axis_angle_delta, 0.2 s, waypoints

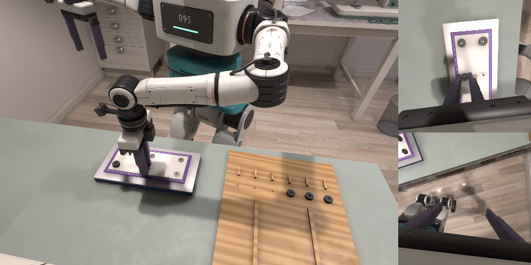R 299 -330 230, 0 0 -100, 0 -100 0, 128. L 490 94 47, -1 0 -100, -88 -47 1, 21. Base. Camera 766 479 587, -61 -42 -67, -57 82 0

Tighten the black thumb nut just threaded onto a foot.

right position: 0.0 0.0 0.0
left rotation: -0.01 -0.01 -1.00 27.0; gripper: 0.0
base: 0.0 0.0 0.0
